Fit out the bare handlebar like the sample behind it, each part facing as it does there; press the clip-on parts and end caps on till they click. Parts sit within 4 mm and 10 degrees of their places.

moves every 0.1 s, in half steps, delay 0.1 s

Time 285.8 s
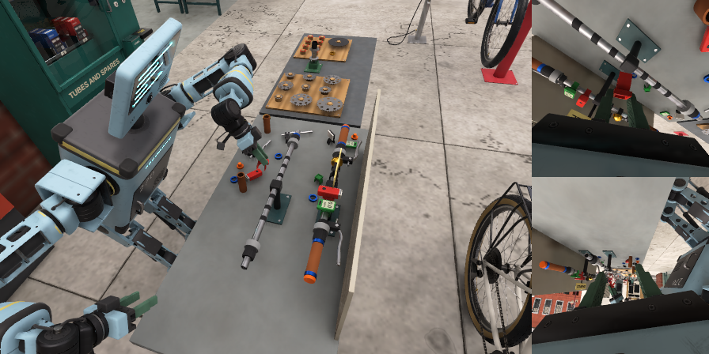C546 R412693330541559570409526531052e319661321 L489685444551585485497519598025e469634529

B498495500
hold
hold
R502500501
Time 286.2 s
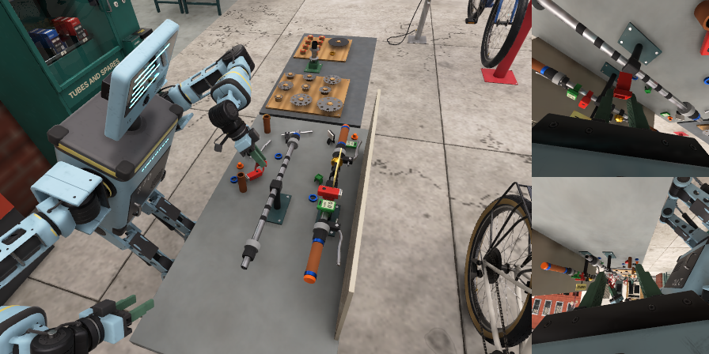C546 R411693328540560569408526531052e317661318 L488685442551585485497519598025e468634527

hold
L500500500
hold
hold
L506512483503506492500
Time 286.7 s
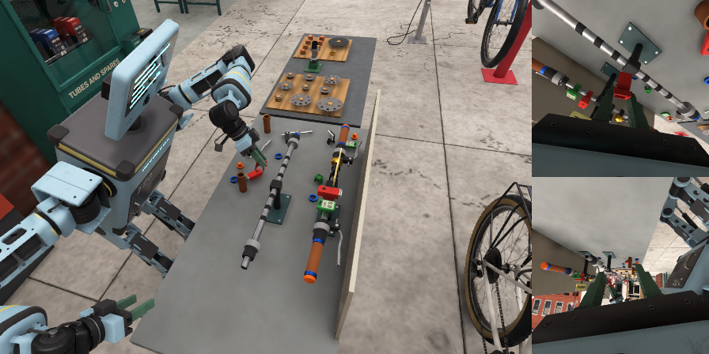C546 R411693329540560569408526531052e317661318 L488685442551585485497519598025e468634527

L514524466506514483500
L520534453511526467500
L523538453515534457500
L517544461514530459500
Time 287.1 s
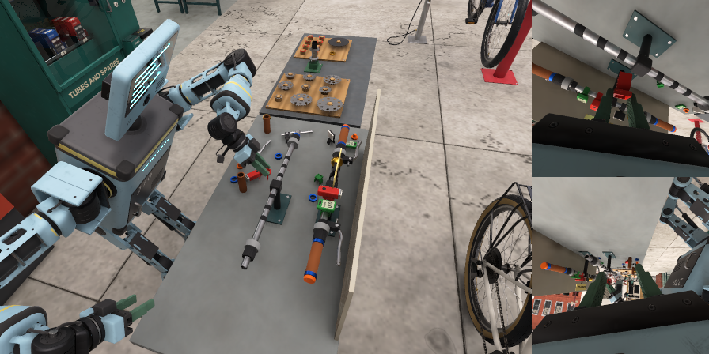C546 R411693328540560569408526531052e317661318 L491691435563576482513512598025e469635521

L513544472510522466500
L506538483505514477500
L503528492502508489500
L501516498500504496500
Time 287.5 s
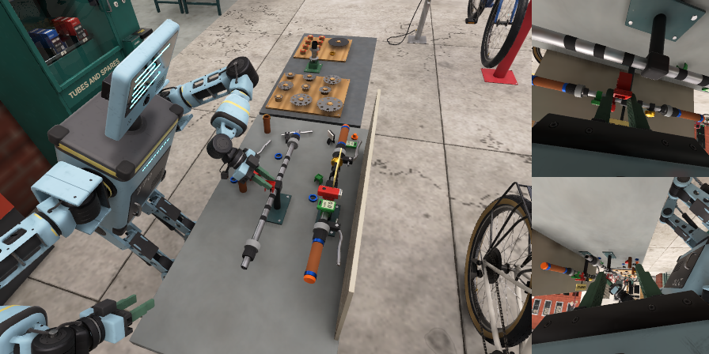C546 R411693329540560569408526531052e317661318 L494699430575562476529501596025e471639513

hold
hold
hold
L497516501502500501500
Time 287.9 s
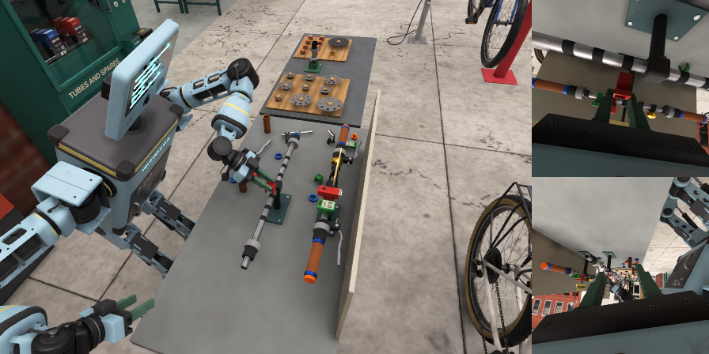C546 R411693329540560569408526531052e317661318 L494701430575561476530501595025e472640513

L496532502
L499538502
L500532500
L500528500
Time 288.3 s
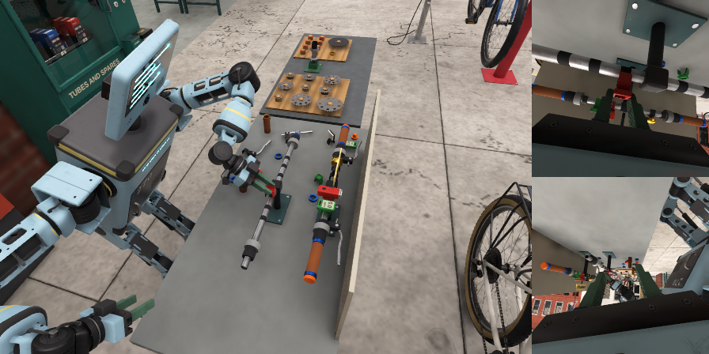C546 R411693329540560569408526531052e317661318 L494706430576561476530500595025e473643512

L496530502
L494530501502500504500
L493530503e503510492
L493526503e501506494
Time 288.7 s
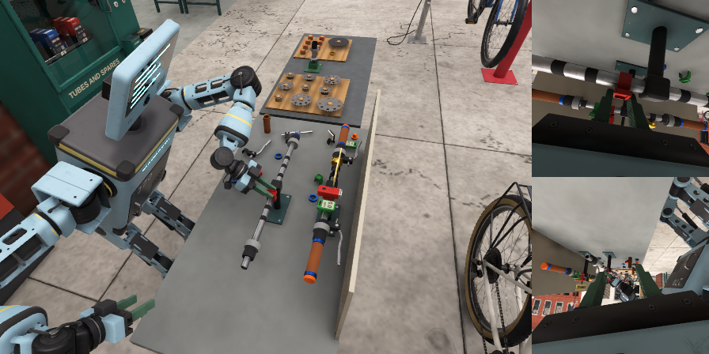C546 R411693329540560569408526531052e317661318 L494711429576560476530500595025e474646510

L493530503
L493532503
hold
hold
L496536502
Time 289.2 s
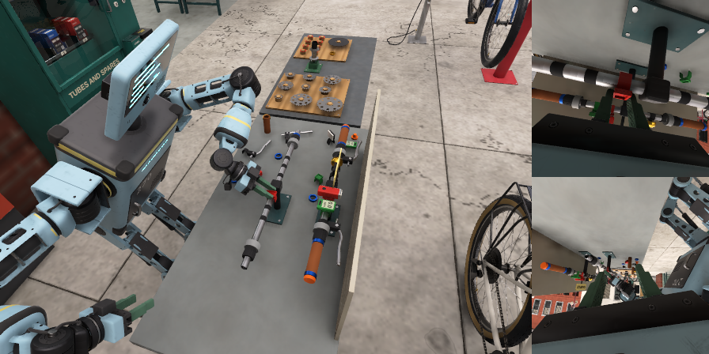C546 R411693329540560569408526531052e317661318 L494711430578558475530500595025e474647510

L496542502
L496544502
hold
hold
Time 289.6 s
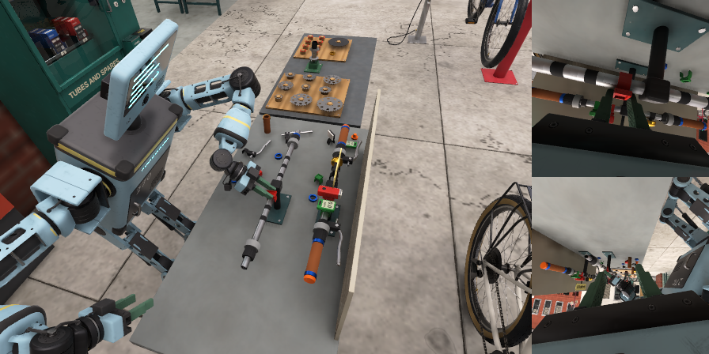C546 R411692329540560569409526531052e317661318 L494711430578557475530500595025e474647509

L496522502
L497504501
L497500501
hold
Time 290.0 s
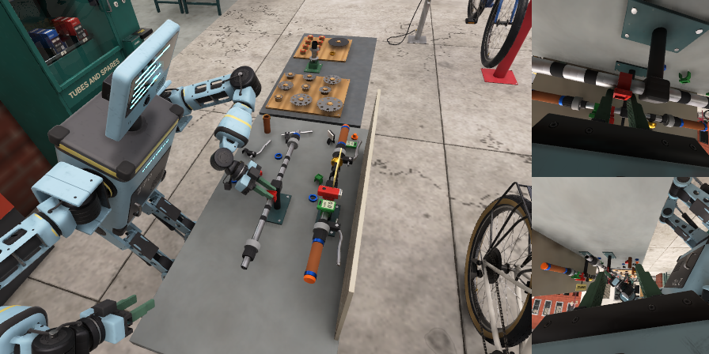C546 R411693328540560569408525531052e317662318 L494711429576560476530500595025e474646510

L498498503
L497500505
L497510505
L497524505
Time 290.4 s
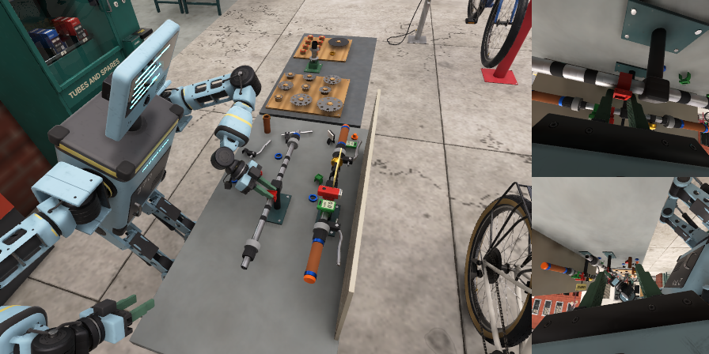C546 R411693328540560569408526531052e317661318 L494711430576561475531500595025e473646511

L497536505
L497548505
L497550505
hold
